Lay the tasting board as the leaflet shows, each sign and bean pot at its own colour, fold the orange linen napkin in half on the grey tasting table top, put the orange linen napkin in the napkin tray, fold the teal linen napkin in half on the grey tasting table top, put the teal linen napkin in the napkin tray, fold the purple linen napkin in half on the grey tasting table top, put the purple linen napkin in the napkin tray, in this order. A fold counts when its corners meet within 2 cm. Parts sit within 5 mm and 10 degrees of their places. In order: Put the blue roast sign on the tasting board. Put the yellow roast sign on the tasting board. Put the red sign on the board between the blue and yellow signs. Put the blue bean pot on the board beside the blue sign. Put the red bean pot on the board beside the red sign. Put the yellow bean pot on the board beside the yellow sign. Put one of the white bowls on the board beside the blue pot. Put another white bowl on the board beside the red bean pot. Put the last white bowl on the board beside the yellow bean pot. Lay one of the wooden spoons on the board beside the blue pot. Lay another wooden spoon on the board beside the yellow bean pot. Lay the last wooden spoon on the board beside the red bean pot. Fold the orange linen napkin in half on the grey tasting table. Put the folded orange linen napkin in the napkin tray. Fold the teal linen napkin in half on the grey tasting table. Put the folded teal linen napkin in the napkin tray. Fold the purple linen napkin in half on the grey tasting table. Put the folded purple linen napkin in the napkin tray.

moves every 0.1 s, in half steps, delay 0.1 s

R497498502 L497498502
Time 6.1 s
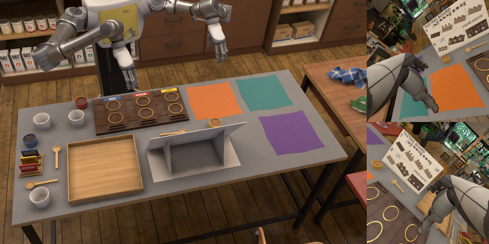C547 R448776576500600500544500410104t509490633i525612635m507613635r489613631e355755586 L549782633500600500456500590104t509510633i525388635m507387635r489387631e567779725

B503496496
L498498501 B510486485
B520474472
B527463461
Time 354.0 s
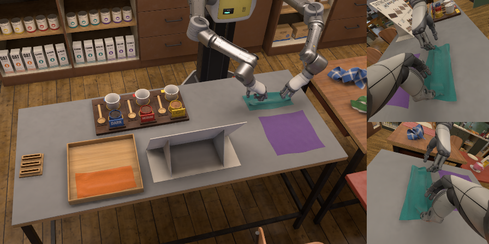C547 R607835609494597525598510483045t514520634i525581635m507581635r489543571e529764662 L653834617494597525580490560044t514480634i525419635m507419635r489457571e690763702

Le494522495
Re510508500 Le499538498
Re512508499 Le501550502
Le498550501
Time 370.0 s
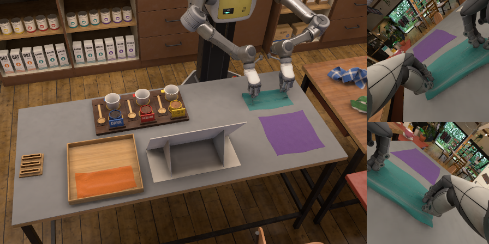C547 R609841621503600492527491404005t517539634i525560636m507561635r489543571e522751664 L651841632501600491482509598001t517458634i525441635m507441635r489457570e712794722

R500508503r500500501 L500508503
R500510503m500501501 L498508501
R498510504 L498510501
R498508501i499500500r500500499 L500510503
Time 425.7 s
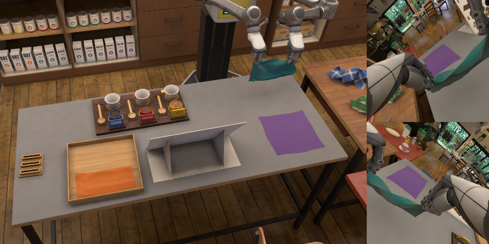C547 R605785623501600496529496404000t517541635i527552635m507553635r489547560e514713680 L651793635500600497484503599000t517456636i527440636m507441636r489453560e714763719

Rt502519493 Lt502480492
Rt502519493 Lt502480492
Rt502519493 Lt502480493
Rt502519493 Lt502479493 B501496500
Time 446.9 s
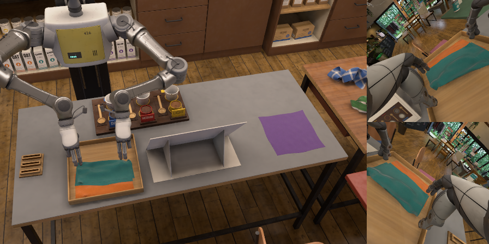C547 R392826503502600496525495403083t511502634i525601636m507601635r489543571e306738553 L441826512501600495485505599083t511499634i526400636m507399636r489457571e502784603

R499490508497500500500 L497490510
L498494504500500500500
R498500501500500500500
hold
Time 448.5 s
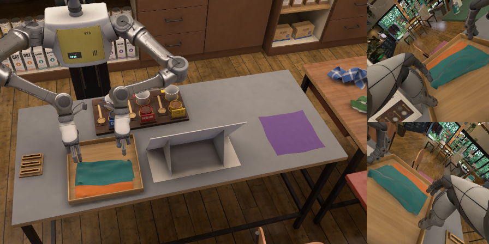C547 R392823505502600493525493404083t511502634i525601636m507601635r489543571e305737553 L440823515501600493485507599060t511499634i523446629m507399636r489457571e503784603

Li498507494
L501500502i499504495
L503502498i500503496
L507508490503500500500i500502497e496494495
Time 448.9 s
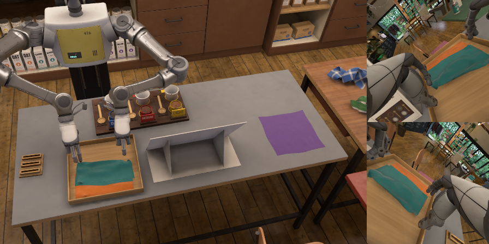C547 R392823505502600493525493404083t511502634i525601636m507601635r489543571e305737553 L440823515501600493485507599053t511499634i521460619m507399636r489457571e503784603

L511514482504500499500e489498488
L515518474507500500500e486504488
L517522470508500501500e486504488
L519522469506500501500
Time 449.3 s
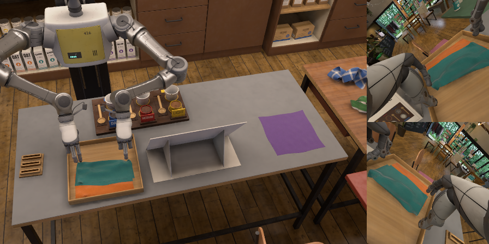C547 R392823505502600493525493404083t511502634i525601636m507601635r489543571e305737553 L442826512501600496485504599052t511499634i521462616m507399636r489457571e501784602

L520524470506500501500
L519522471506500501500
L518522474506498501500
L513524478504498499500
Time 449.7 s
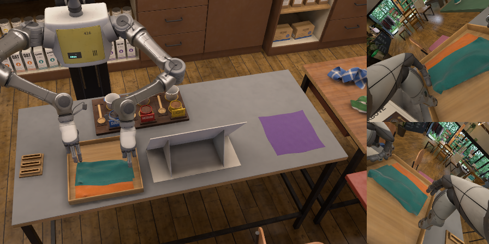C547 R392823505502600493525493404083t511502634i525601636m507601635r489543571e305737553 L447832504500600502485498599052t511499634i521462616m507399636r489457571e499784600

L509524486503500500500
L505522494
L502518499
L498516501
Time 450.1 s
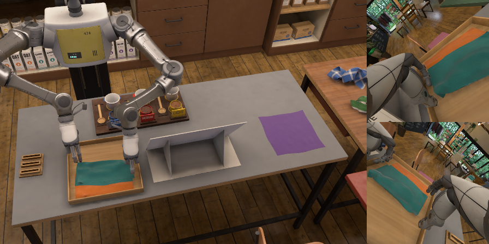C547 R392823505502600493525493404083t511502634i525601636m507601635r489543571e305737553 L449837501499600505485494599052t511499634i521462616m507399636r489457571e496786598

L498514501
L500516503
L500516503
L500512503
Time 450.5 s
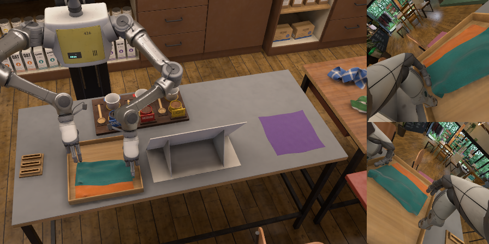C547 R392823505502600493525493404083t511502634i525601636m507601635r489543571e305737553 L449841500499600505485495599052t511499634i521462616m507399636r489457571e496789598

L498506501
hold
hold
hold
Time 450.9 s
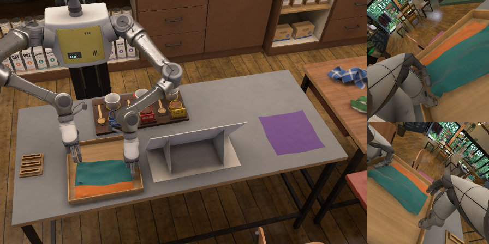C547 R392823505502600493525493404083t511502634i525601636m507601635r489543571e305737553 L449843500499600505485495599052t511499634i521462616m507399636r489457571e496790598

L501496502502500499500
L500496500504500499500
L499496498508500501500
L499496498511500502500
L500496500514500502500
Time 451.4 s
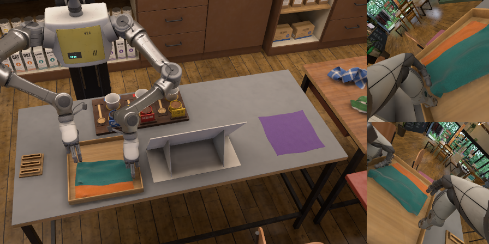C547 R392823505502600493525493404083t511502634i525601636m507601635r489543571e305737553 L449843500499600508485492598052t511499634i521462616m507399636r489457571e494789597

L500496500514500502500
L498496501511500502500
L498498501
L500498500503500500500
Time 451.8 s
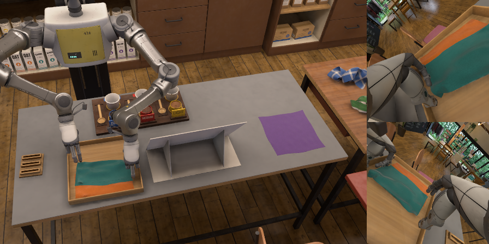C547 R392823505502600493525493404083t511502634i525601636m507601635r489543571e305737553 L449842500498598517485482597052t511499634i521462616m506399635r489457571e492786594

hold
L500500503
Le496492495
hold
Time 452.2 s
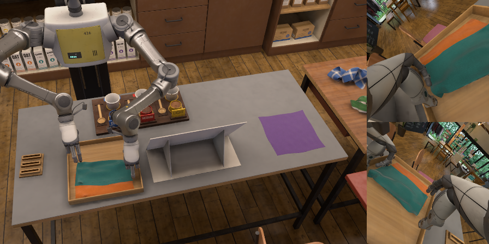C547 R392823505502600493525493404083t511502634i525601636m507601635r489543571e305737553 L449842500497598518485481597052t511499634i521462616m506399635r489457571e491786594

hold
hold
L500500500
L499500496
L498500494
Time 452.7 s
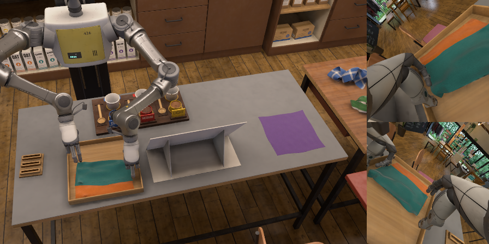C547 R392823505502600493525493404083t511502634i525601636m507601635r489543571e305737553 L449842500497598518485481597052t511499634i521462616m507399635r489457571e491785594

L501500494
L501500494
L501498494
L498498494
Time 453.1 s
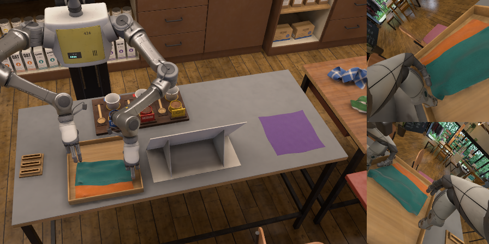C547 R392823505502600493525493404083t511502634i525601636m507601635r489543571e305737553 L450842498497598519485481597051t511499634i521462616m507401635r489457571e490785593

L498500494
hold
hold
hold
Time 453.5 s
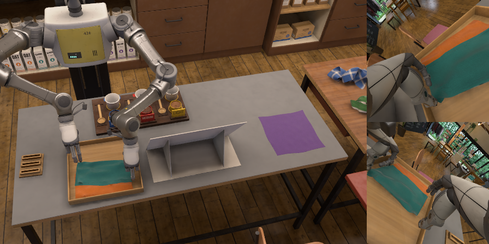C547 R392823505502600493525493404083t511502634i525601636m507601635r489543571e305737553 L449842497497598519485481597051t511499634i521462616m506401635r489457571e489785592

hold
L498500501497496500500
L496500501496490498500
L494502502494486499500
L495504504492486499500
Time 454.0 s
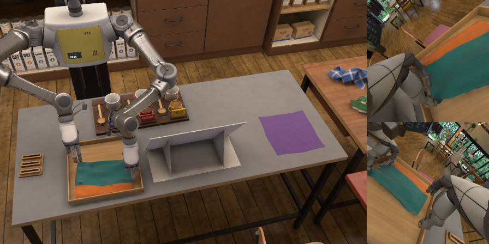C547 R392823505502600493525493404083t511502634i525601636m507601635r489543571e305737553 L449842496497599516480484597051t511499634i521462616m506400635r489457571e489785592

L495504504489488498500
L495504504488490497500
L496504505486492495500
L496506505486496495500
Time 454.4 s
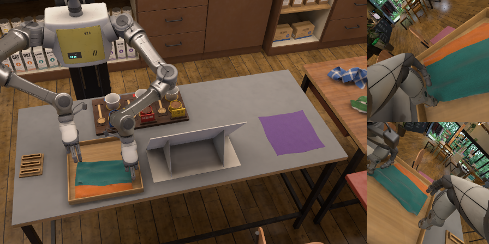C547 R392823505502600493525493404083t511502634i525601636m507601635r489543571e305737553 L448843496498600509473491596051t511499634i521462616m507400635r489457571e490788593

L498504504490498497500
L498502504492500499500
L498502504494500499500
L500502503497500500500
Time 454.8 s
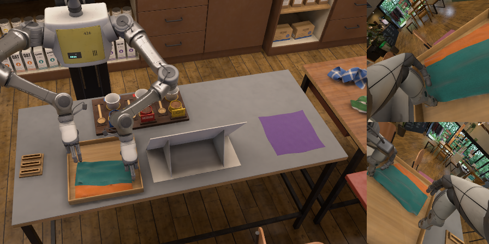C547 R392823505502600493525493404083t511502634i525601636m507601635r489543571e305737553 L448844496500600501471499596052t511499634i521462616m506399636r489457571e491791595

hold
hold
L500500503500500500500
Lm500491500
Lm500488500
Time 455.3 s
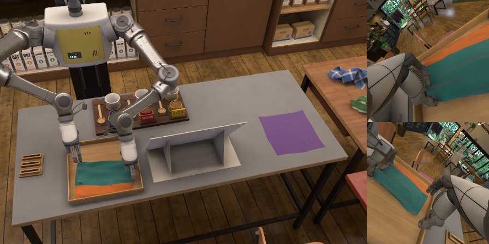C547 R392823505502600493525493404083t511502634i525601636m507601635r489543571e305737553 L448844497501600499470501596052t511499634i521462616m507399635r489457571e492791596

hold
hold
hold
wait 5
L500494500508500501500
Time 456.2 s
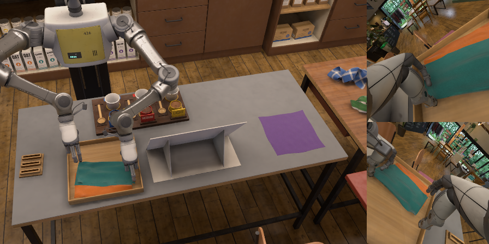C547 R392823505502600493525493404083t511502634i525601636m507601635r489543571e305737553 L448844497501600499470501596057t511499634i521462616m507388635r489457571e492791596

L500488497516500505500
L499488498520500507500
L498488501519500506500
L499492506512500503500
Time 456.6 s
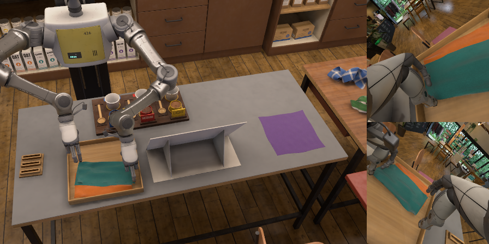C547 R392823505502600493525493404083t511502634i525601636m507601635r489543571e305737553 L448843496497600508471491595058t511499634i521462616m506387635r489457571e490788593

L500494510
L501498512
R500498503 L498498511
L498498511
